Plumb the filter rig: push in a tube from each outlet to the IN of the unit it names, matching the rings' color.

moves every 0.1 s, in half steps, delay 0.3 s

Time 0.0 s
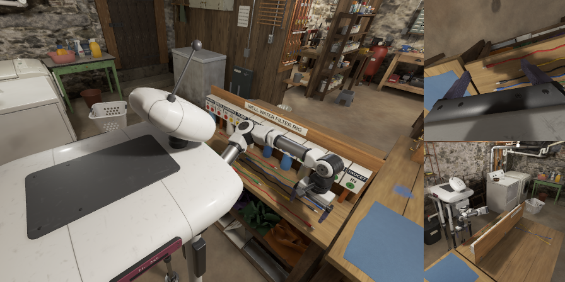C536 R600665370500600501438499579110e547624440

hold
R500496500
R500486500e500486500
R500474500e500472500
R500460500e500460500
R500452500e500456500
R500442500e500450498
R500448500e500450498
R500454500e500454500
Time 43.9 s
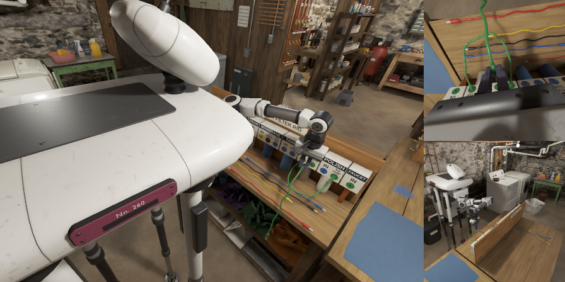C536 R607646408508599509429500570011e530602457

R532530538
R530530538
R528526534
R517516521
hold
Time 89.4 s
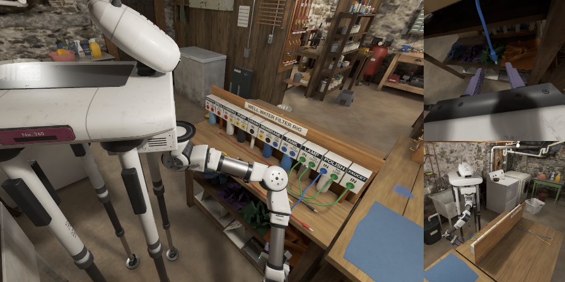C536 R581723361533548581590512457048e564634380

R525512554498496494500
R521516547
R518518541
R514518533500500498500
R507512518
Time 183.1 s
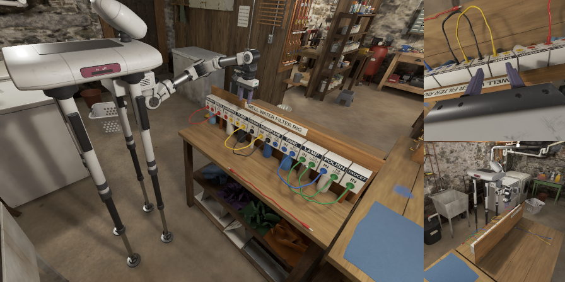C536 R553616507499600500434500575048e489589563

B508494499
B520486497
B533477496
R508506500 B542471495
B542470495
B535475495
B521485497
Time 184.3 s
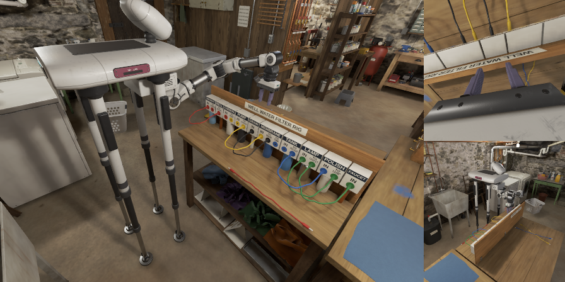C536 R580617506499600500435500576048e517589564

hold
hold
hold
hold
R501502520502476498500
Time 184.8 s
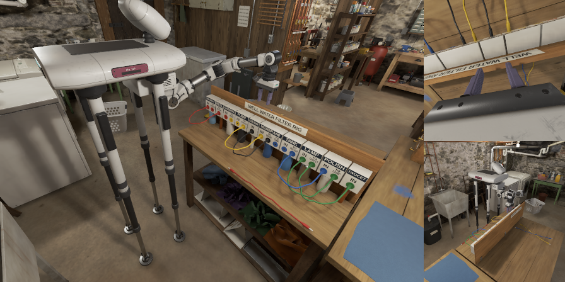C536 R579616506500600500435500576048e516589564

R502502542504452496500
R502502562504432496500
R504502568506422496500
R504504572506416498500
R504504574508416498500
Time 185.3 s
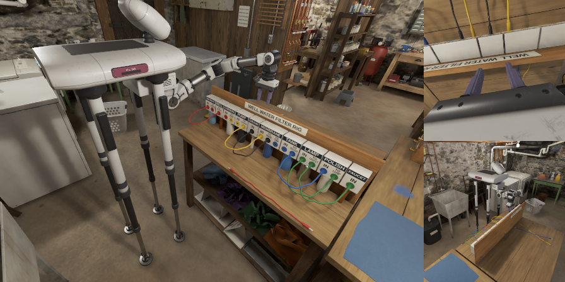C536 R579616510501600501424500565048e514588566

R502504574508416500500
R502504574508416500500
R500504572508416502500
R500504572508416502500
R500504572508416504500
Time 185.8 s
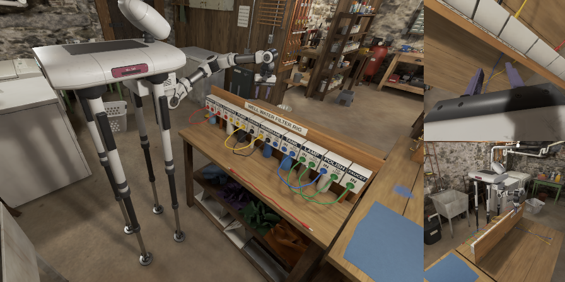C536 R580617528500600508400500500048e508585572

R500504570508416504500
R500508564508416506500
R499516558506416506500
R499526546504416508500
R498534538504416508500
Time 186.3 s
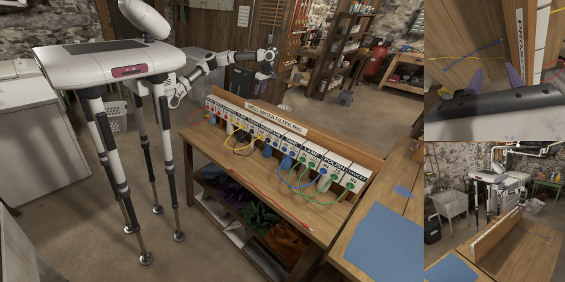C536 R580618546490599511426500433048e505582574

R499542524502416508500
R499550516502416508500
R498560506500416508500
R498568498500416508500
R500574494498416508500
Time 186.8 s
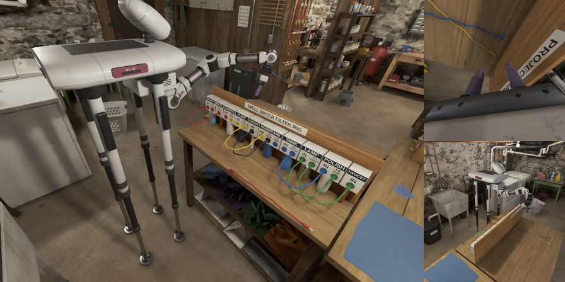C536 R580624557479598503483500401048e505585575

R502578494496422508500
R500576496496446504500
R500566496498472502500
R500542498
hold
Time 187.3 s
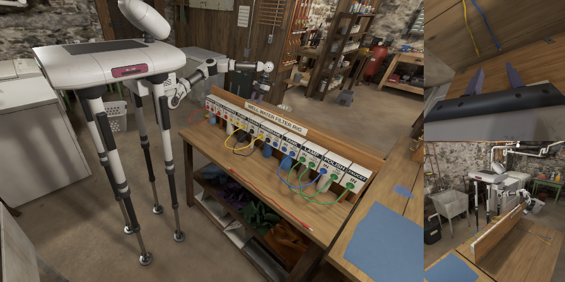C536 R580642557477596483559500419048e504593581

hold
hold
hold
hold
R500500502
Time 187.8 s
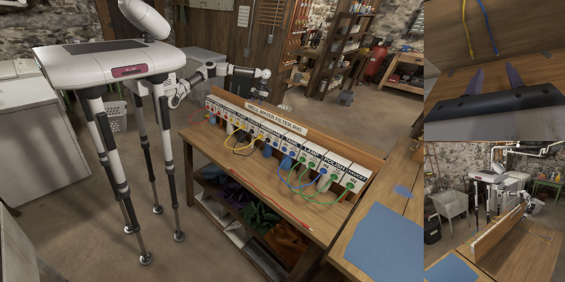C536 R580651557478595480568500427048e503597583

hold
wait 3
Re498476492
Re497452482
Re497440474
R498500500e500444472
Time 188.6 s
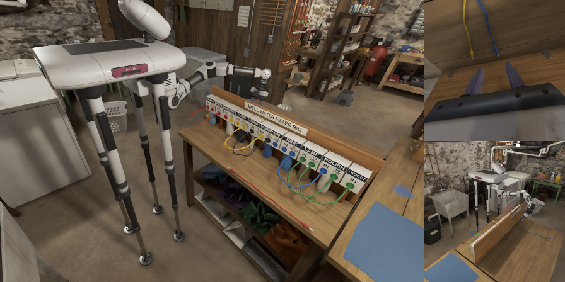C536 R580651557478595480568500427048e503597583

Re502448470
Re504450466
Re506454462
Re506460464
hold
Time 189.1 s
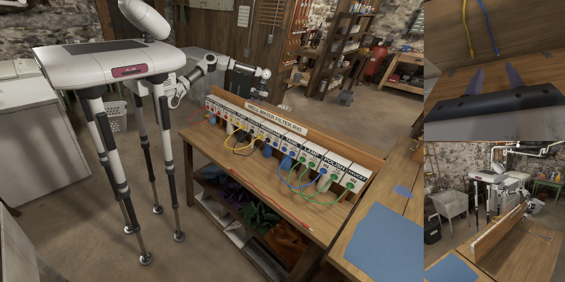C536 R579651557478595480568500427048e503585577

hold
hold
R494528494e497514514
R487554487e494532530
R481578483e494550542
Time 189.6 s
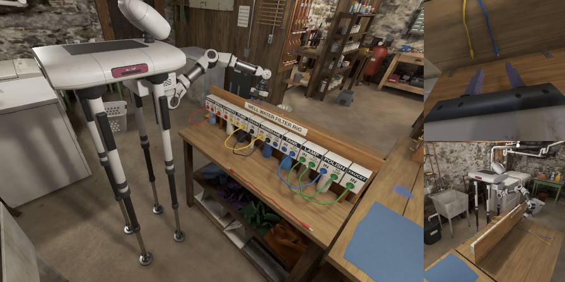C536 R580651557479596480568500427048e504577571

R481580483e494556544
R483574483e496556538
R487558487e498548528
R492534492e497530516
hold
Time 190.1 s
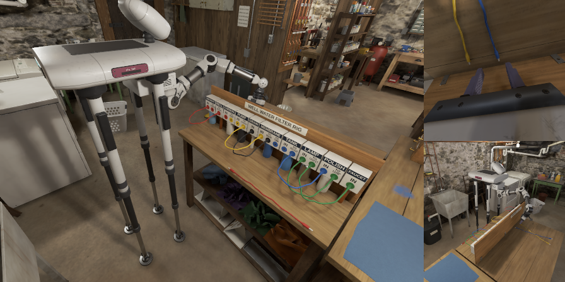C536 R576667554478595480568500427048e503585578

hold
hold
hold
R494528492500494500476
R487556479500488500500
